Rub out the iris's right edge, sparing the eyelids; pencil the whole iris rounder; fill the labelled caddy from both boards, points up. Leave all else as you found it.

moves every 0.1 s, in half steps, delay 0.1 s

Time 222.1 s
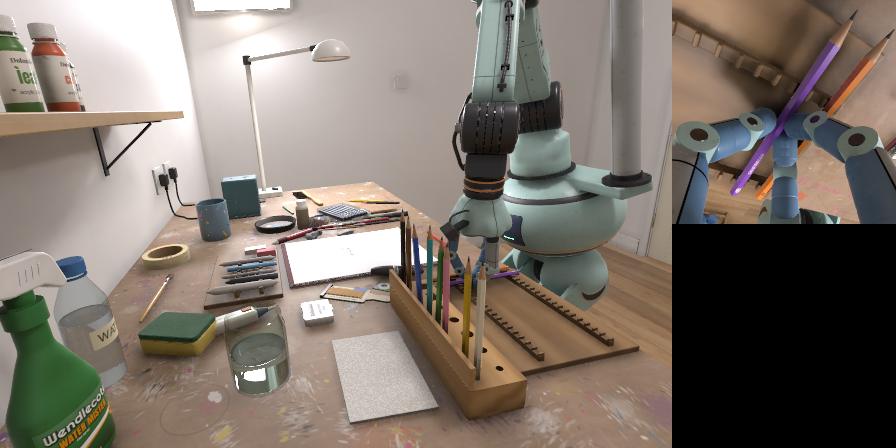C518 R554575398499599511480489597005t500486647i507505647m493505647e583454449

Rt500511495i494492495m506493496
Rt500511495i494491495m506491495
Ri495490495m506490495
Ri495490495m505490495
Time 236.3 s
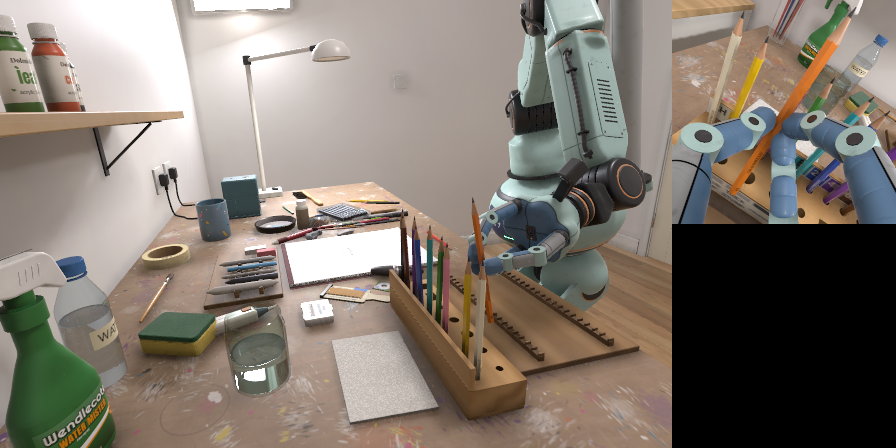C518 R540548353412514456456505590004t500485649i507503646m493503646e598468429

R478516480499512514500
R484512491498502505500
hold
R500502500
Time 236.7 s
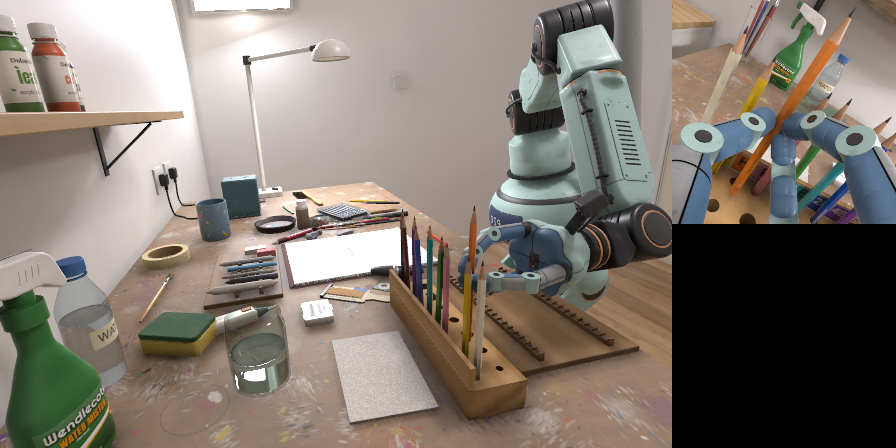C518 R535550348406500467467500594004t500485649i507503646m493503646e599482422

hold
hold
R497500499
R492502498
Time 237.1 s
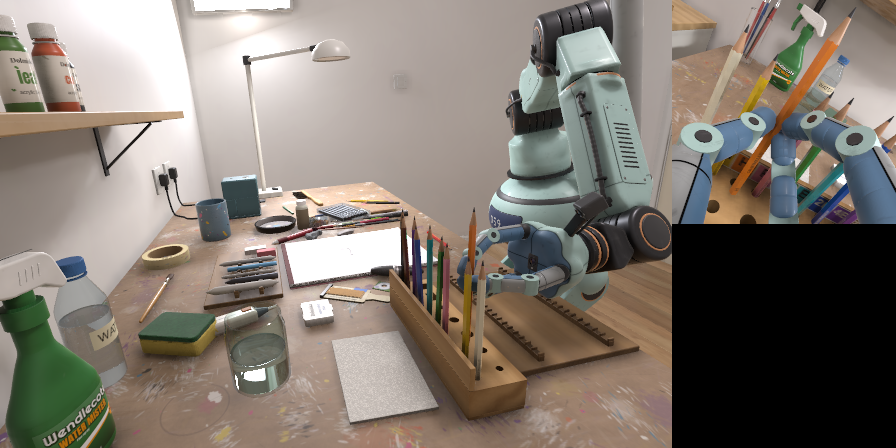C518 R535550348406500466466500594004t500485649i507503646m493503646e599482422

R489504497499500498500
R489502497
R489502497
R489504497499500498500
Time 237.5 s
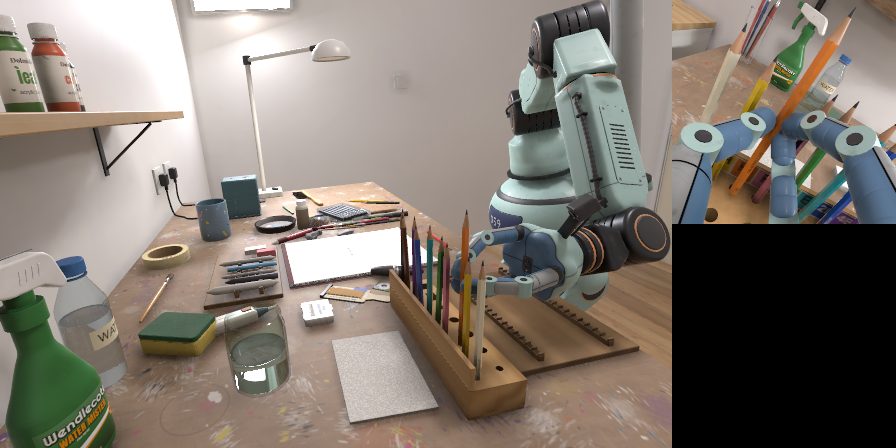C518 R533550347406500466466501594004t500485649i507503646m493503646e598483422

R493504499
R496506500
R497506499
R497504499
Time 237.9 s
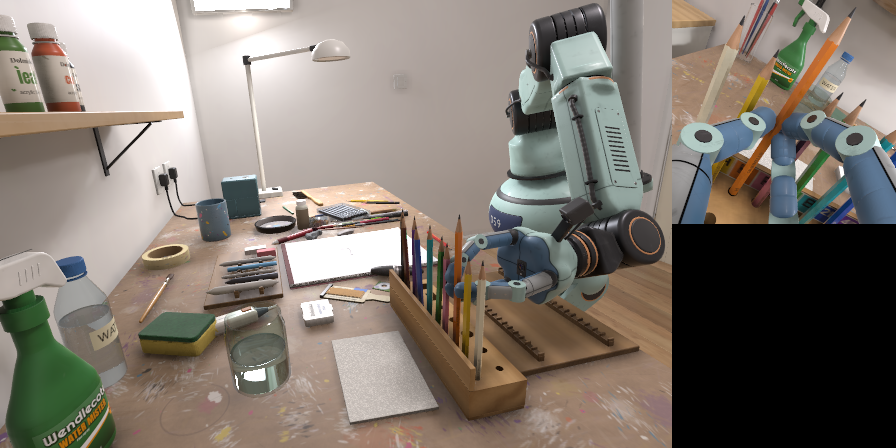C518 R531552347406501466466501594004t500485649i507503646m493503646e597484422

R497504499
R500506500
R500500500
hold
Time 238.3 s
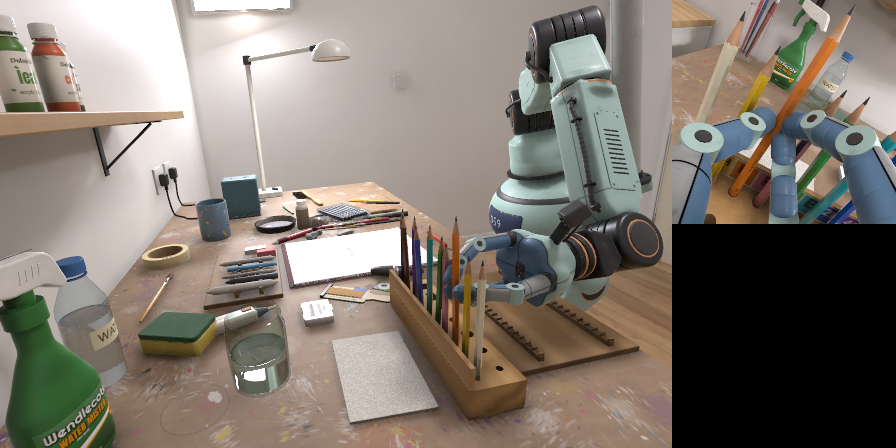C518 R531552347406501466466502594003t500485649i507503646m494503646e597485422

hold
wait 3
R505494502
R514488504
R519488506
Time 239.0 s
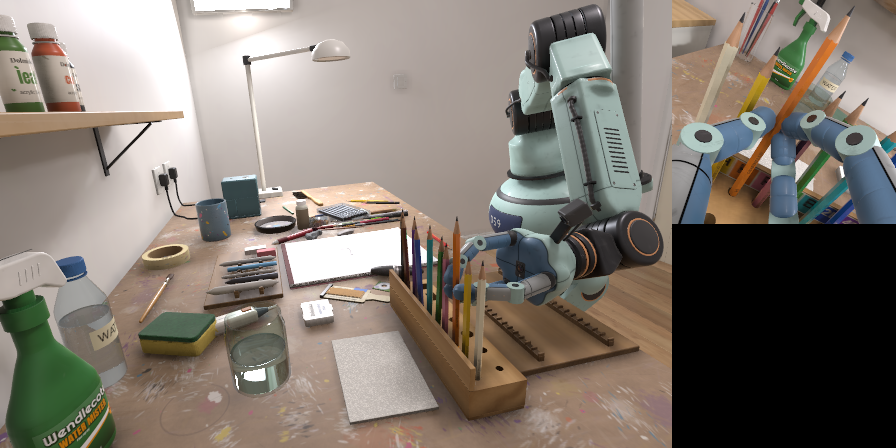C518 R531552347406501466466501594003t500485649i507503646m494503646e597484422

R520494508
R512498505
hold
hold
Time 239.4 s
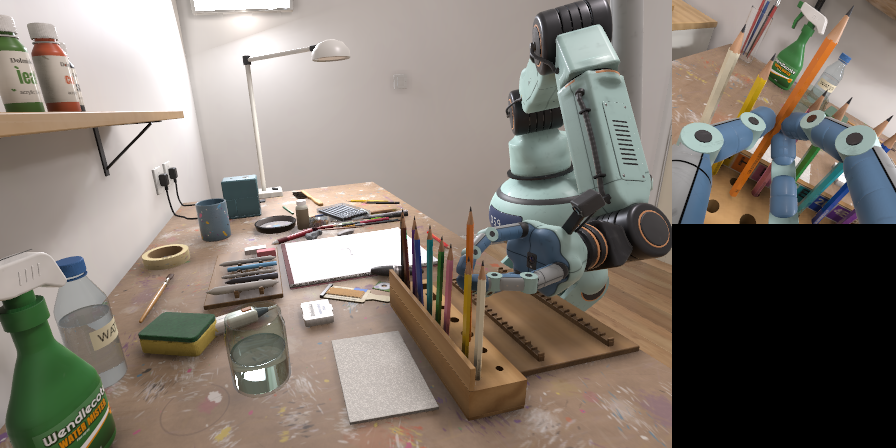C518 R535550348406501466466501594003t500485649i507503646m494503646e599481423

hold
hold
hold
hold
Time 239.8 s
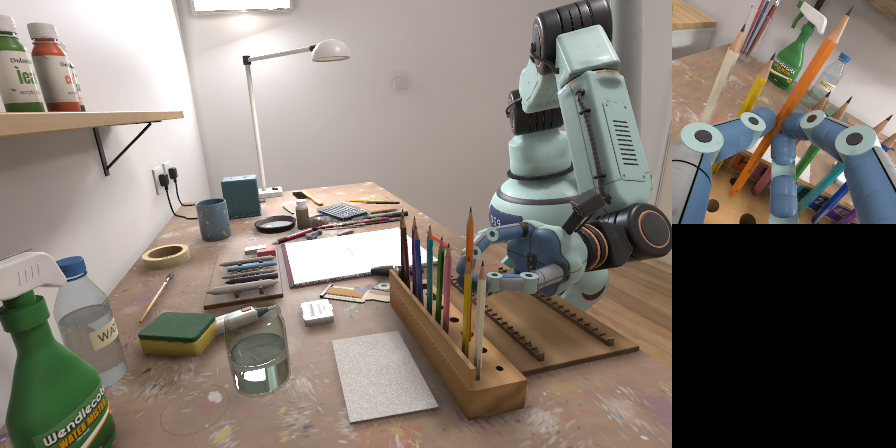C518 R535550348406501466466501594003t500485649i507503646m494503646e599481423

R497500499
R492502498
R489502497498500501500
R489502497
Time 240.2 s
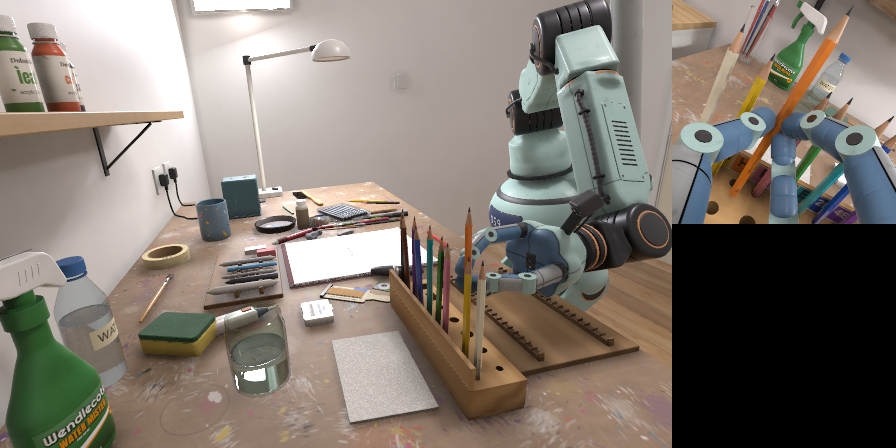C518 R534550348406501466466502594003t500485649i507503646m494503646e598482423

R491504496498500501500
R491504496
R492506498499498503500
R495506498
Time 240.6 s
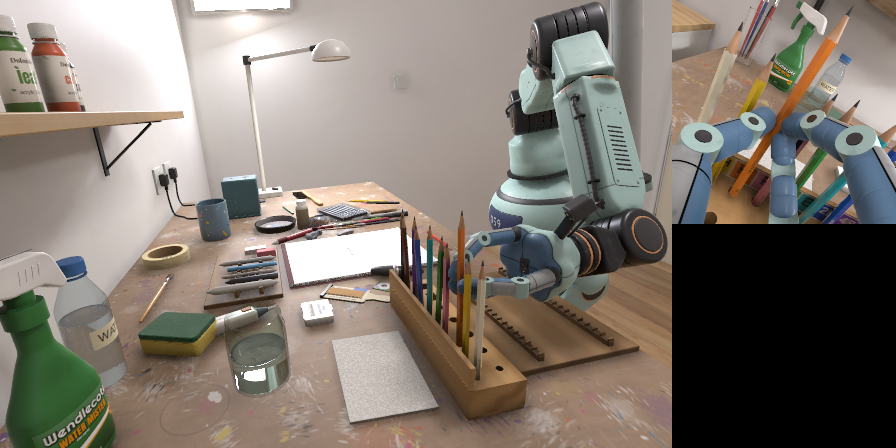C518 R532551347406500466466502594003t500485649i507503646m494503646e597484422

R497506499500500500500
R497504499
R497504499
R500506500
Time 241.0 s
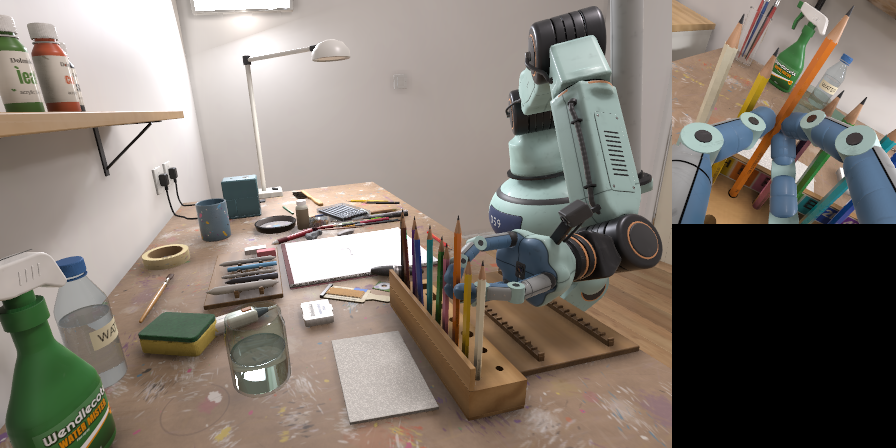C518 R531552347406499466466502594003t500485649i507503646m494503646e597485422

R500508500
R500510500
R500512500
R500512500
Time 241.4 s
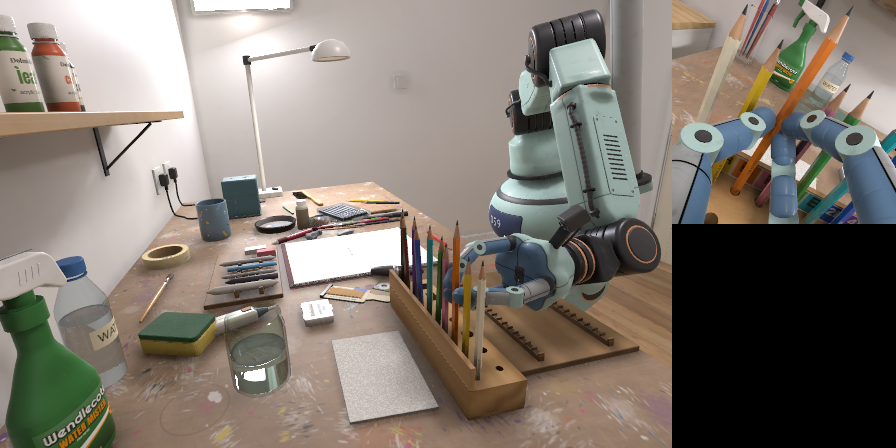C518 R531554347406499466466502594003t500485649i507503646m494503646e597486422

R500510500
R500508500
R500510500
R500510500
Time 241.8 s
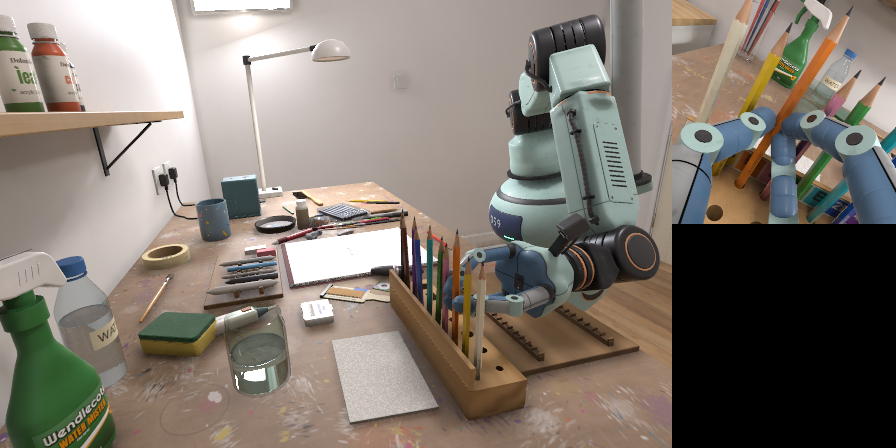C518 R531556347406499466466502594003t500485649i507503646m494503646e597488421

R500510500
R500510500
R500510500
R500510500
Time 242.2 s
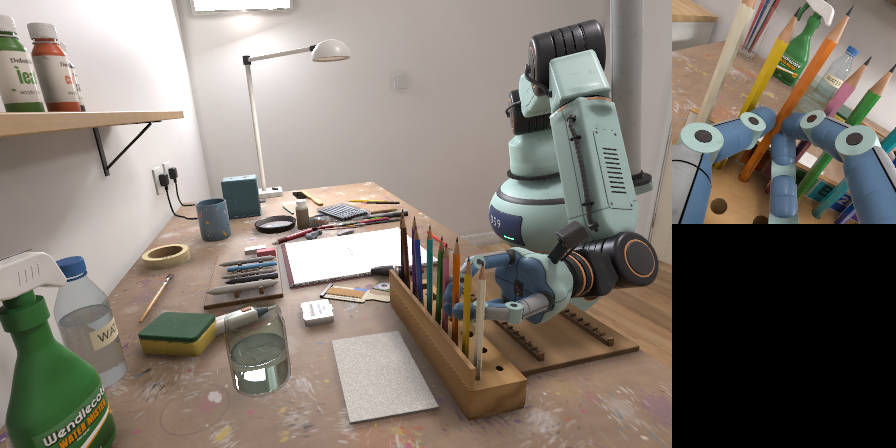C518 R531558347406499466466502594003t500485649i507503646m494503646e597490421

hold
hold
Rt500507497i497496498m503496498
Rt500495499i504502500m496502500
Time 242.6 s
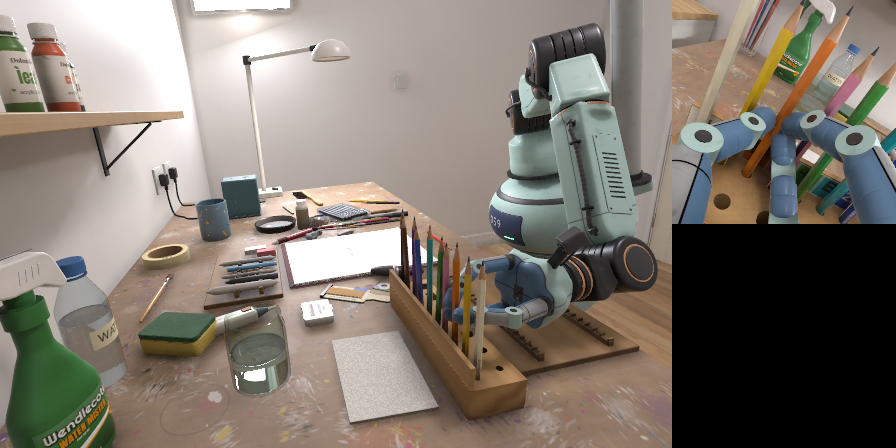C518 R531559347406499466466502594003t500485649i507503646m494503646e596491420

hold
Rt500495499i504502500m496502500
Rt500495499i504502500m496502500
Rt500497499
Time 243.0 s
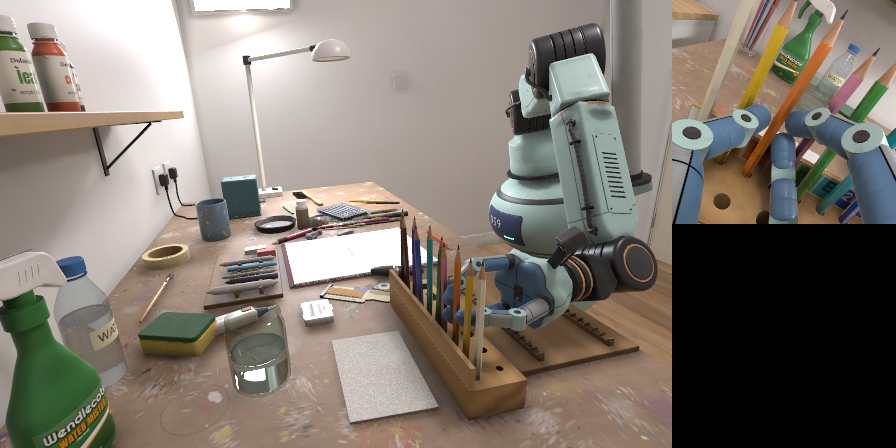C518 R531559347406499466466502594012t500480648i510505646m490505646e596491420

Rt500501499i501501500
Ri500501501m500501501
Rt500503500
Rt500502500
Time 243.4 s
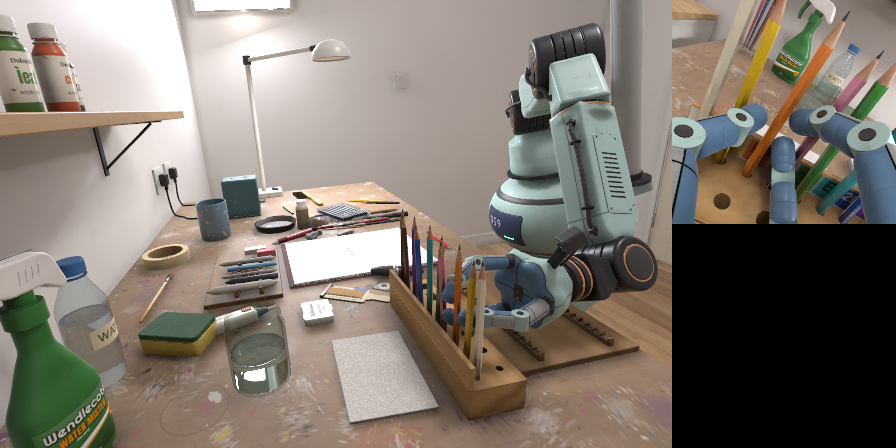C518 R531559347406499466466502594016t500479647i512506646m488506646e596491420

hold
hold
R512498505
R527498513
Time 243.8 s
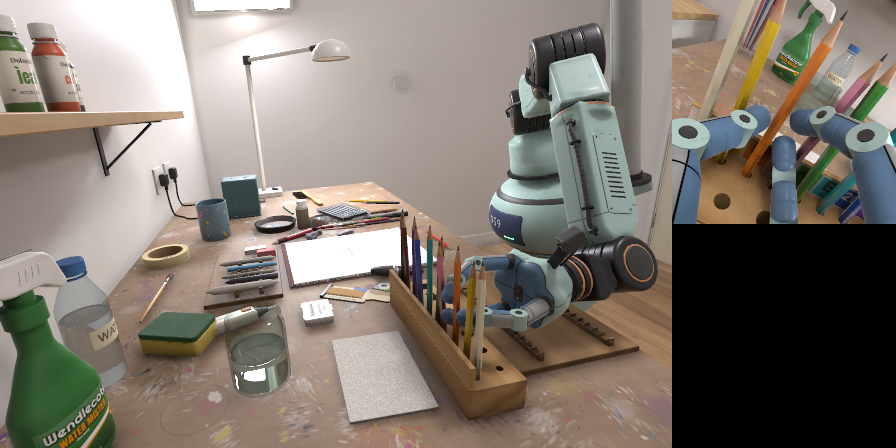C518 R531559347406499466466502594015t500480647i512507647m488507647e596491420

R539494527506496499500
R541492544518492500500
R520494571538484498500
R494496591554476496500
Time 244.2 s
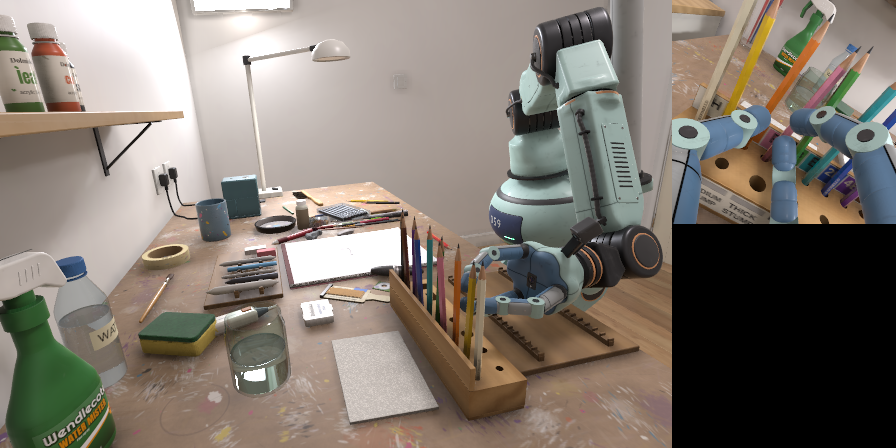C518 R539558352407502463463497593015t500481647i512507647m488507647e599484422

R479496606566472496500
R477496610571470496500
R470498614573466497500
R460498612573466497500
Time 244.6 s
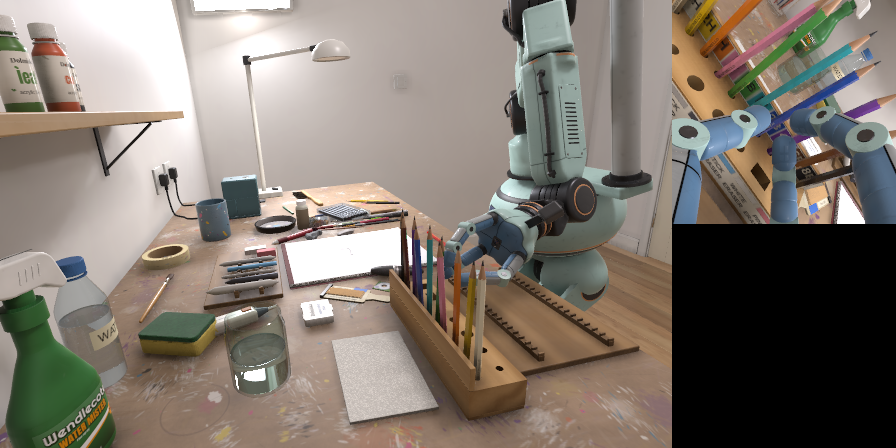C518 R537558374417524450445458572015t500481647i512507647m488507647e590463437

R446500603572466500500
R434502597572464503500
R422506587565462504500
R414506577560462506500
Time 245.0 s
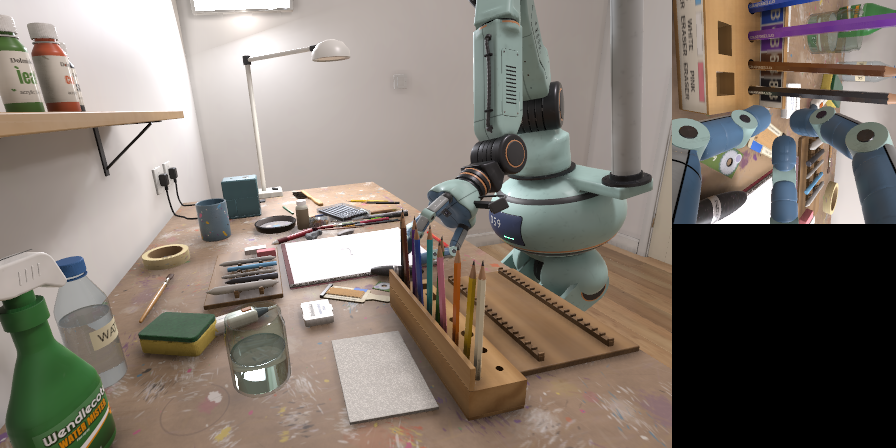C518 R526559397430551450432430524015t500481647i512507647m488507647e582447458

R409506567556462511500
R404508562554458512500
R401510562555456514500
R404510562555454514500
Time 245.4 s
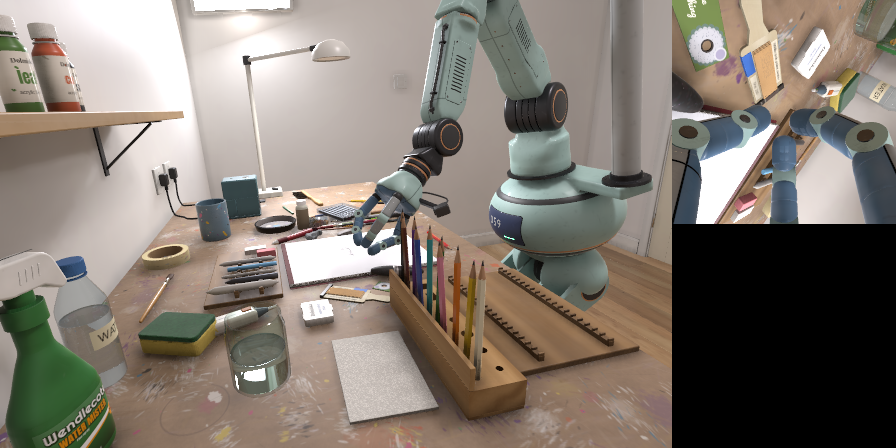C518 R507561412440566456439426472015t500481647i512507647m488507647e575445471

R405508560557450513500
R407508559557450513500
R403510561559448514500
R405508560561448513500
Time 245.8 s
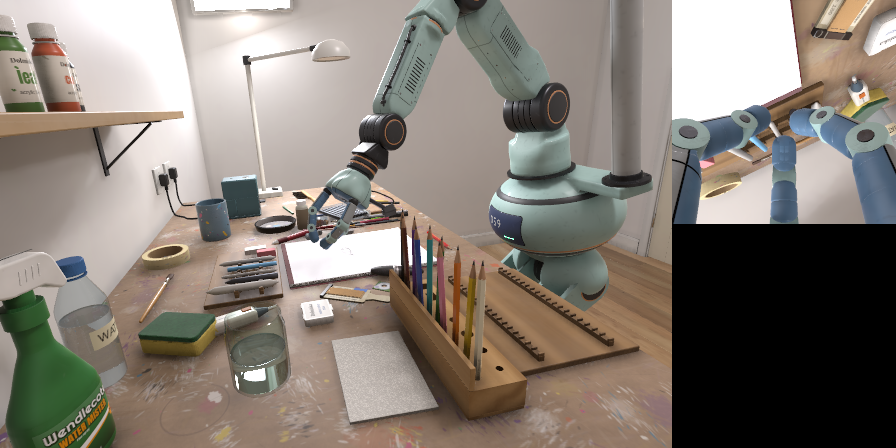C518 R486564426447578466466444425015t500481647i512507647m488507647e567449476

R412506556558452510500
R419506552551456507500
R432506543544464506500
R444506535537470505500
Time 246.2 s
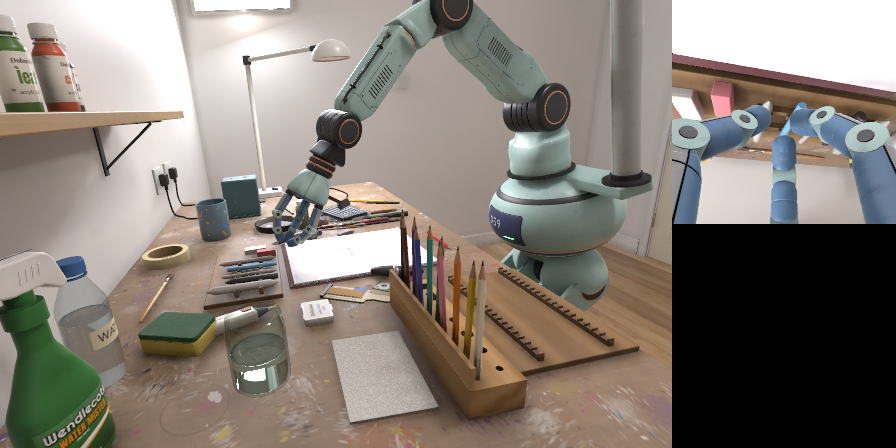C518 R467566439451585482503481402015t500481647i512507647m488507647e558457478

R460504523527478504500
R477502512518488504500
R490500503508496502500
R497500499
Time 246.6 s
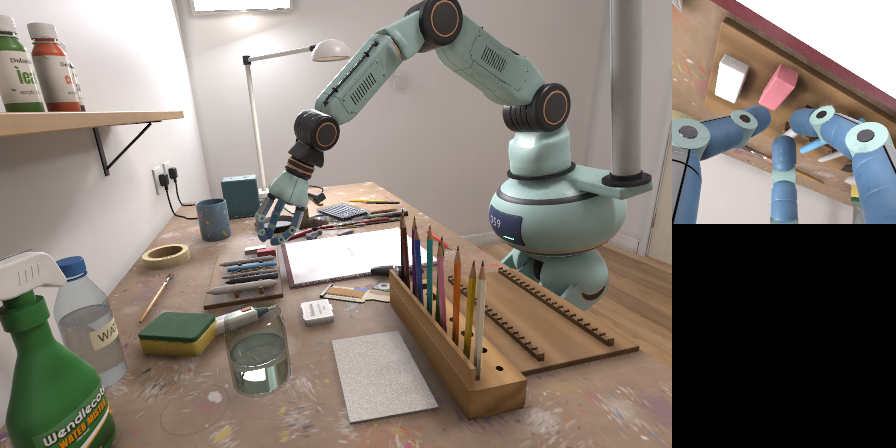C518 R458567445451587492520503402015t500481647i512507647m488507647e554463478

hold
hold
Rt500493499i498499500m501499500
hold
Rt500491500m501499500
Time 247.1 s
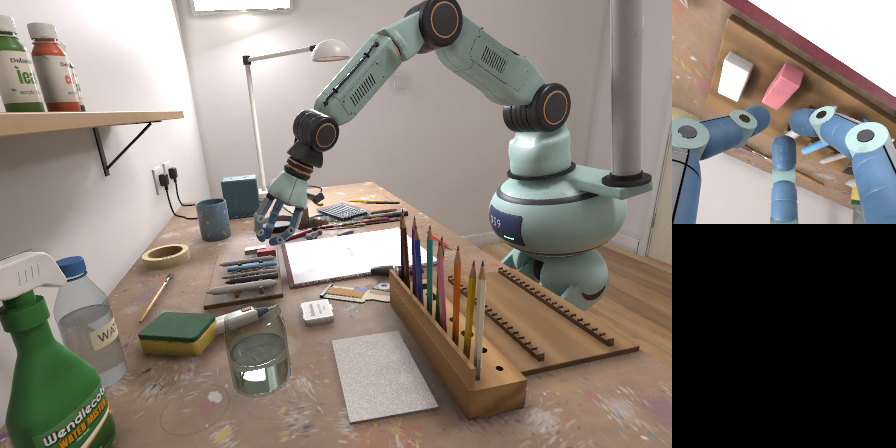C518 R457567445451587493521504402015t500479647i512506647m489507647e554464477

hold
hold
hold
hold
hold
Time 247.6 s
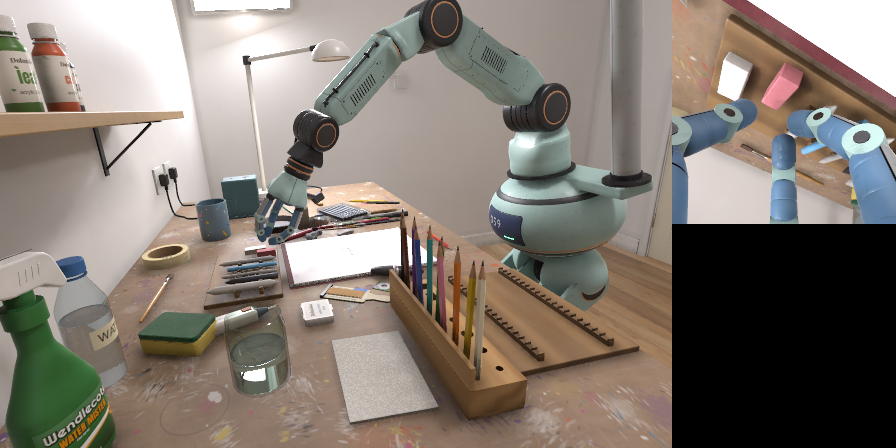C518 R457567445451587493521504402019t500470647i510506647m490506647e554464477

hold
R501516502500498500500
R502532504
R502538504498498501500
R500530500
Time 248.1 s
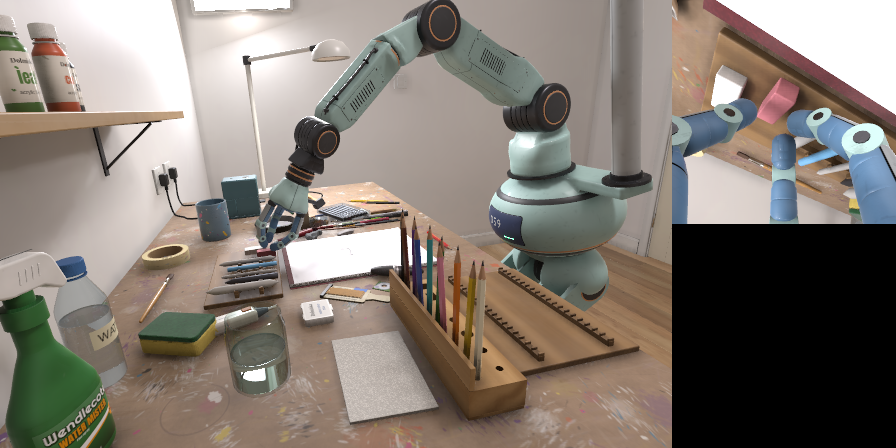C518 R457571445451587492522503402019t500470647i510506647m490506647e553465477

R500518500
hold
hold
hold
R500502500
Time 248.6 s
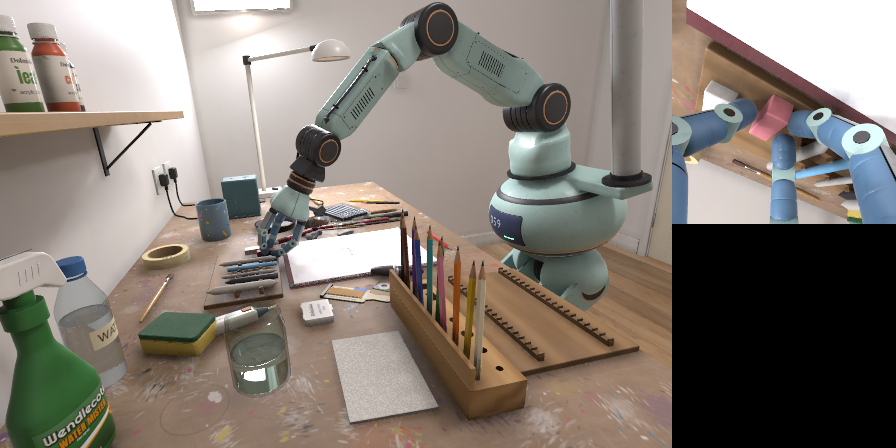C518 R457575445450586491522503403019t500470647i510506647m490506647e552468477

R500504500499500498500
R500504500
R500504500
R500504500
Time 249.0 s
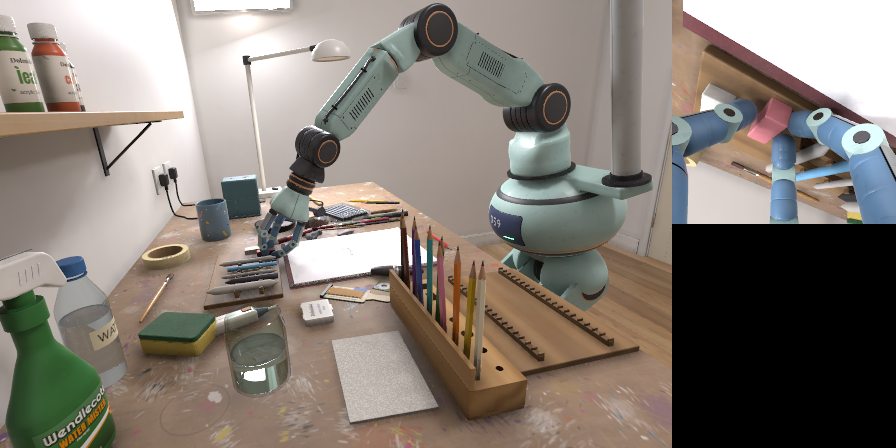C518 R458575445451587491522502403019t500470647i510506647m490506647e552468477

R500500500i501500500
Ri502501501
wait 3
Ri502501501
hold
R500500500
R500498500i503502501
hold
hold
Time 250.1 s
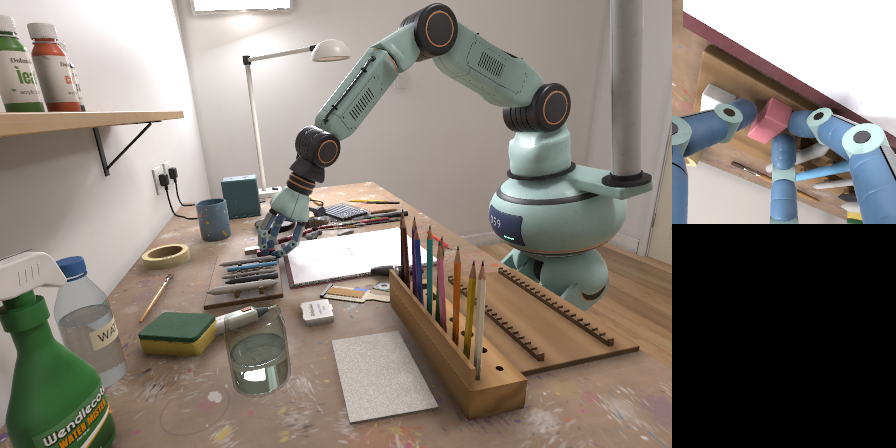C518 R458575445451587491522502403020t500470647i511506647m490506647e552468477

Ri501500500
Ri499499500
Rt500509500m505497499
Rt500507502i494497499
Rt500507501
Rt500508501i494497498m505497498
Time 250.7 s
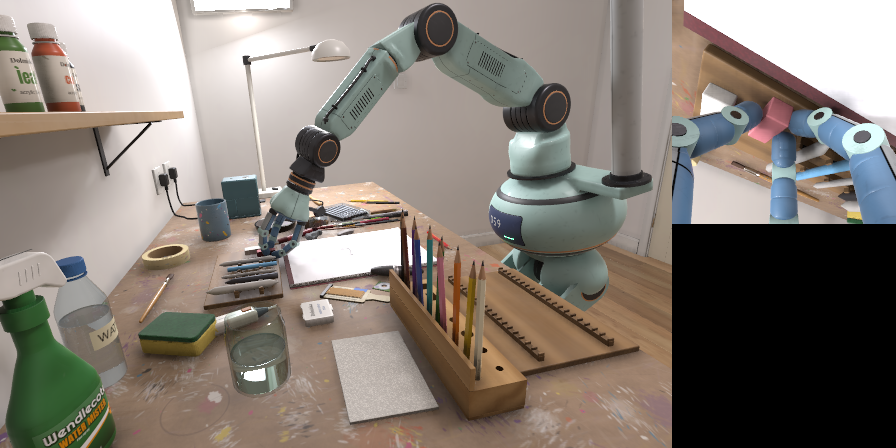C518 R458575445451587491522502403014t500475648i510506647m492505647e552468477

Ri493495496m507495496
Rt500508500i492493495m509494494
Rt500511498i492492494m509493494
Ri492491494m509492494
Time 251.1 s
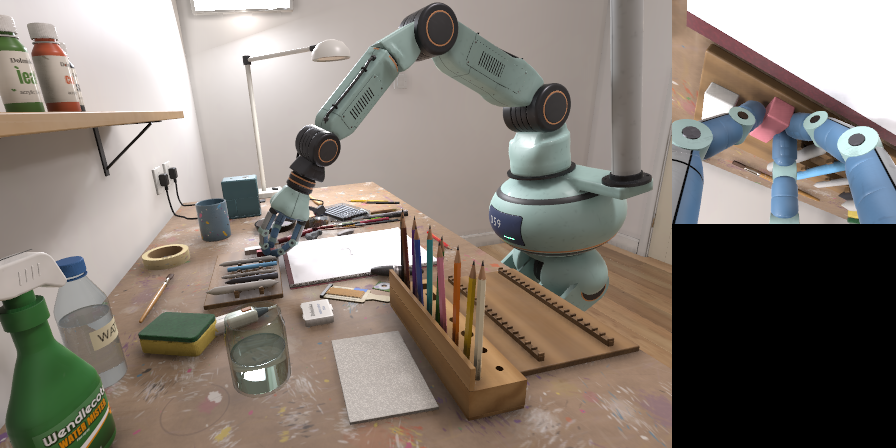C518 R458575445451587491522503402011t500476651i507505647m493505647e552468477

Ri492491494m509492494
hold
hold
R500490500500500500500
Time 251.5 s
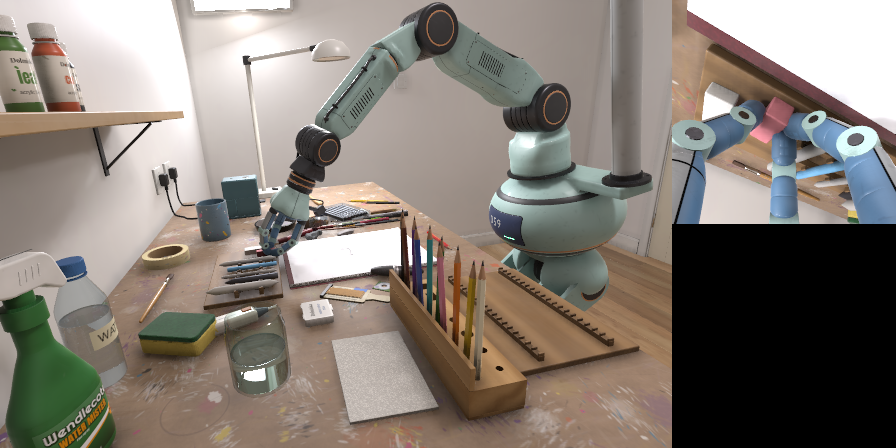C518 R458575445451587491522503402010t500476651i507504646m494504646e552468477

R503474496503498501500
R518462486512484501500
R536458474524468498500
R554470462538452498500
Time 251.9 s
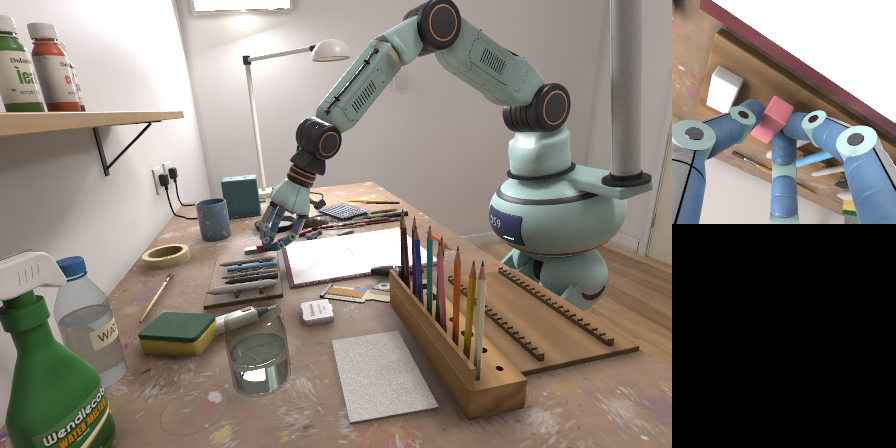C518 R459570444451587492527507404010t500476652i507504646m494504646e554464477

R566482454546442501500
R569490452548438501500
R569490452548438501500
R569490452549436503500
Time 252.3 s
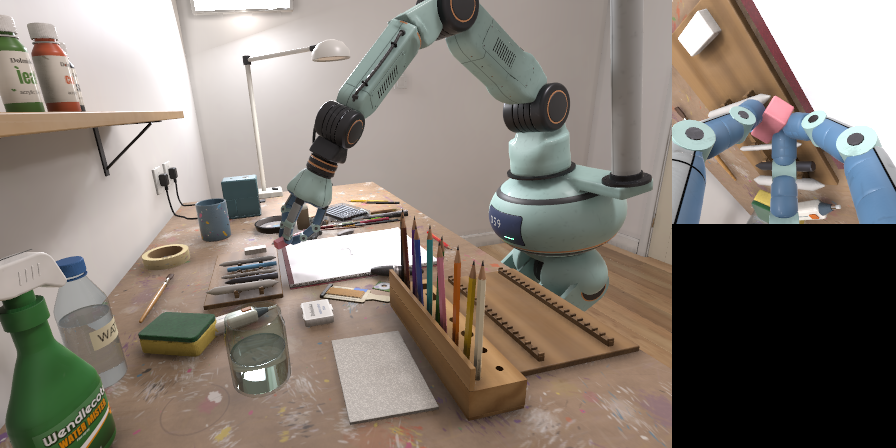C518 R473565435452588501562534430010t500476652i507504646m494504646e561458471

R569490452549436503500
R569492452548438506500
R569492452549438508500
R569492454548438509500
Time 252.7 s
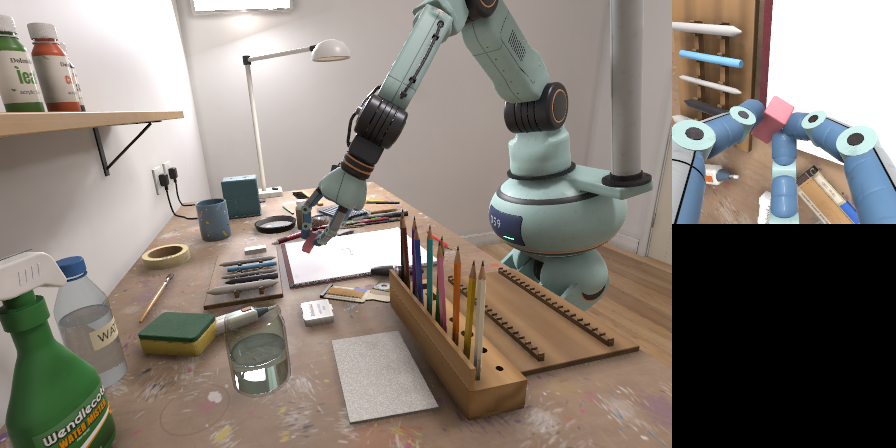C518 R488562424447584509583554483010t500476652i507504646m494504646e569454464

R567492455546438510500
R569492454547436511500
R569492454547436511500
R569492454546438514500
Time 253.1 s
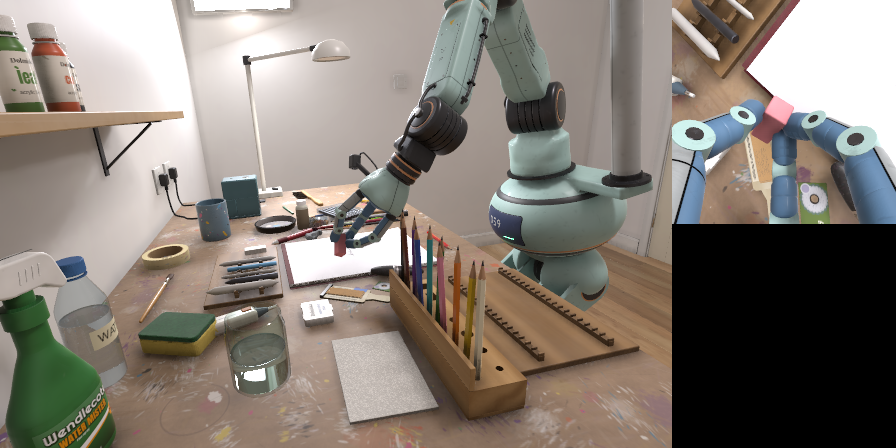C518 R503560414435576510571555543010t500476652i507504646m494504646e578451458

R570492456545438517500
R570494456544436519500
R568492457545436521500
R568492457542438523500
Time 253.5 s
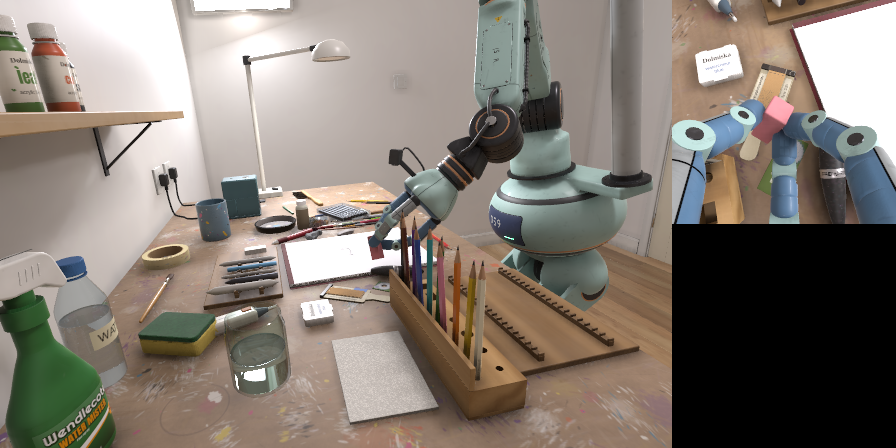C518 R518558404424565500533538586010t500476652i507504646m494504646e586449453

R569494454540438524500
R556500456536442524500
R539504459529450521500
R510510472516470512500
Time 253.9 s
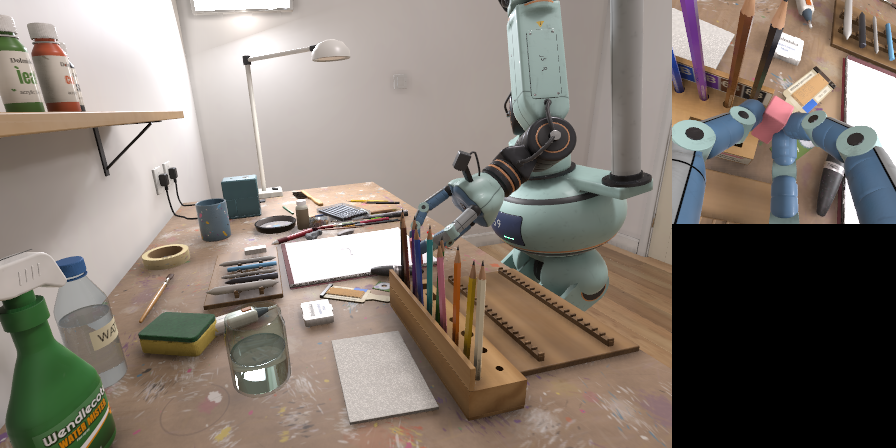C518 R532556393417553481484510598010t500476652i507504646m494504646e592449448

R486516487505490504500
R484512495
R495502498500500500500
hold
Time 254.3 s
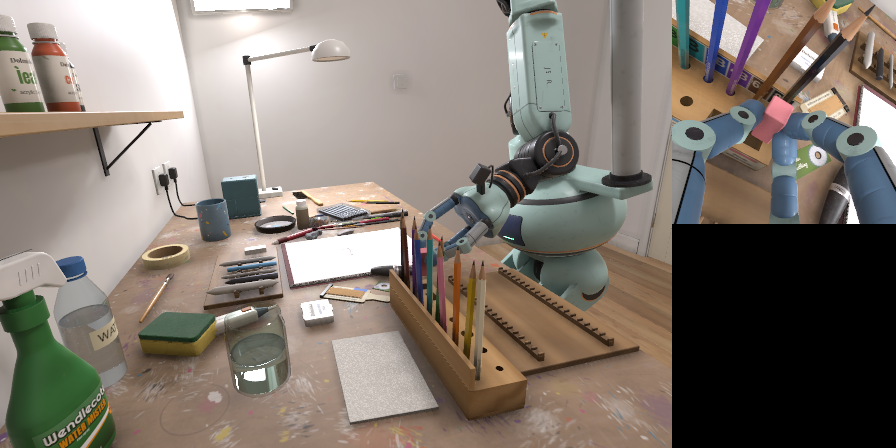C518 R531559389417550474471501596010t500476652i507504646m494504646e591452446

R500500500
Ri498499499m501499499
R500504500497498499500
R501508502496496500500m502497498
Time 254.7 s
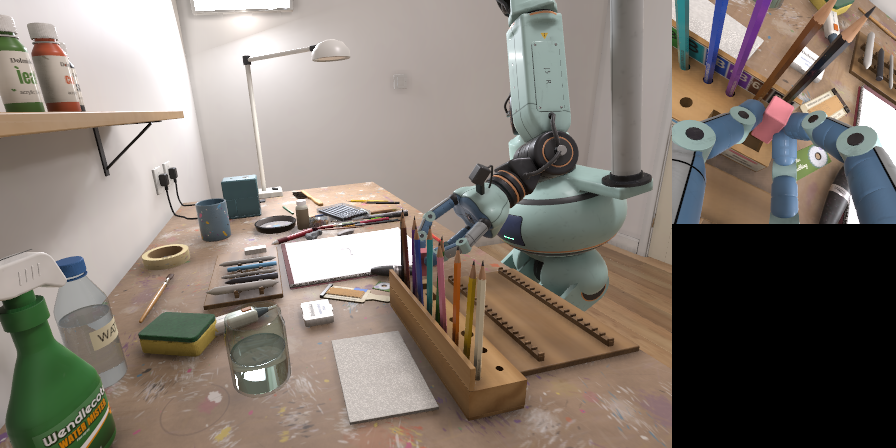C518 R531559389417550474471501596010t500476652i507504646m494504646e591452446

R502512504496496500500i496494497m504494497
R502512504495496498500i494491495m505491495
R502512504495496498500i494488494m506488494
R501512502495496498500
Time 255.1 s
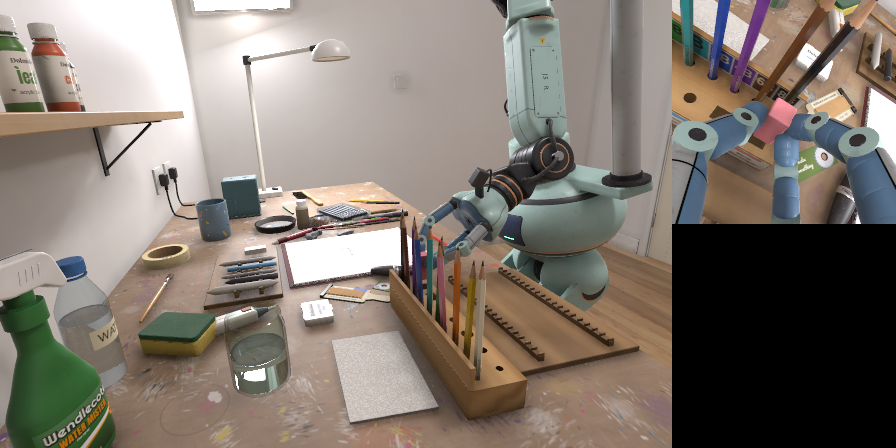C518 R532561389418549470468505595011t500478651i507506647m493506646e589452446

R501510502495496498500
R501510502496496500500
R499508503
R498506501
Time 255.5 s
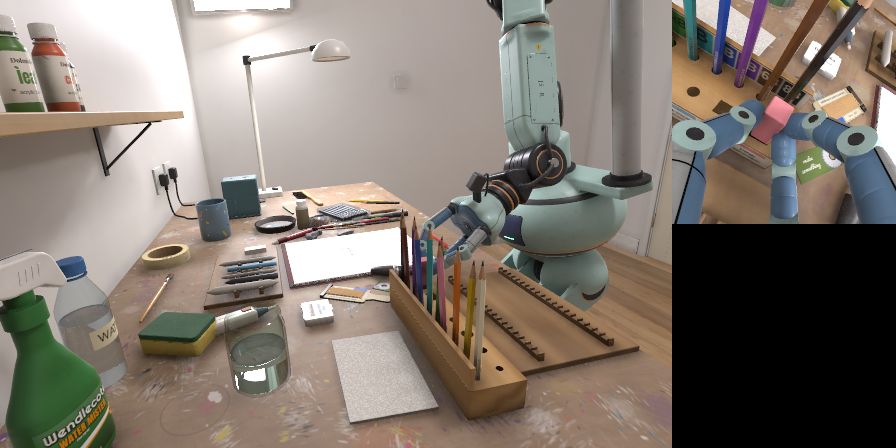C518 R532563390420548465465509593010t500476652i507504646m493504646e588454446

R497506499
R497506499
R498506501
R500500500
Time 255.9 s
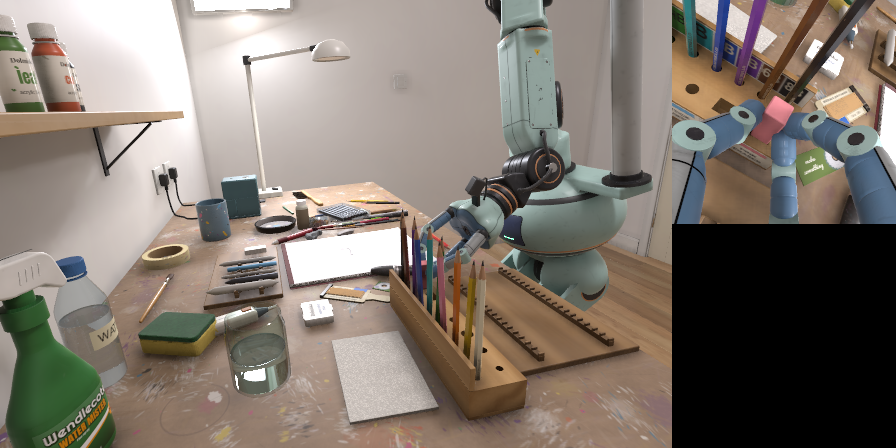C518 R532564389419548465465509593010t500476652i507504646m493503646e587455445

hold
hold
hold
hold
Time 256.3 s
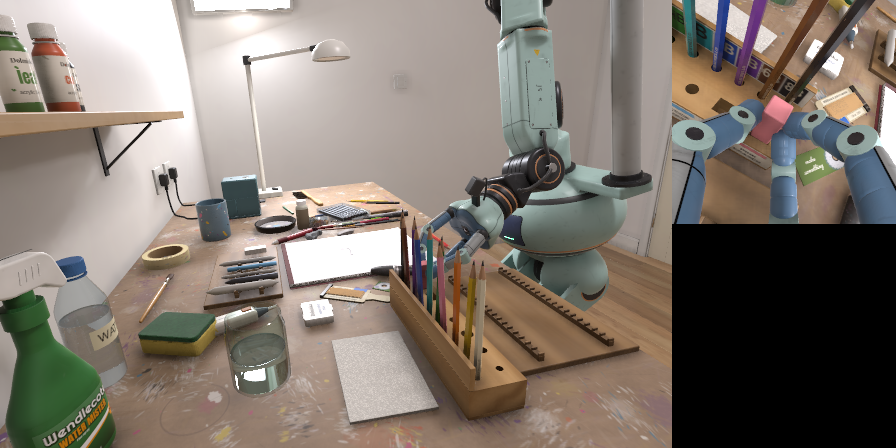C518 R532564389420548465465509593010t500476652i507503646m494503646e587455445

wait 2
R498502501
R498504501
R500504500
R500500500
hold
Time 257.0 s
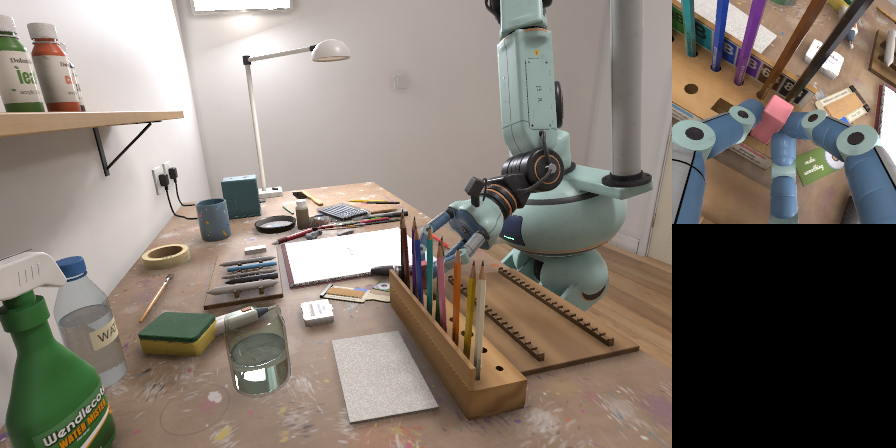C518 R531565390419548465465509593010t500475652i507503646m494503646e587455445

hold
hold
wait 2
R500490500
R500478500
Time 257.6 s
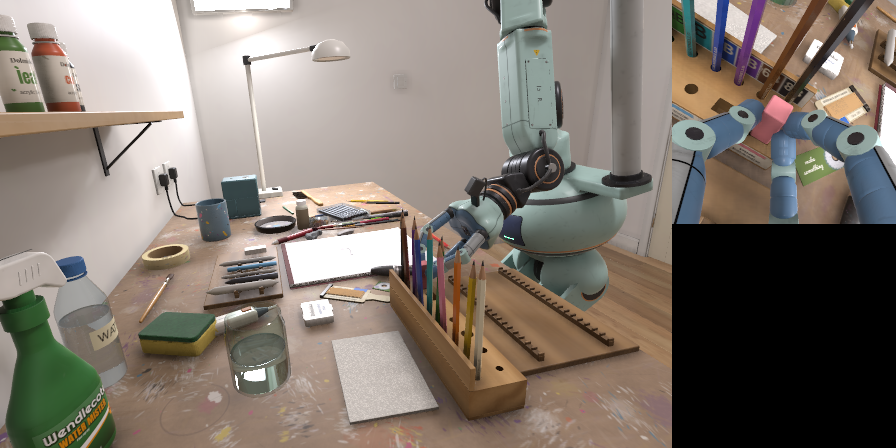C518 R531564390420548465465509593010t500475652i507503646m494503646e587455445

R500472500
R500474500
R500484500
R500492500
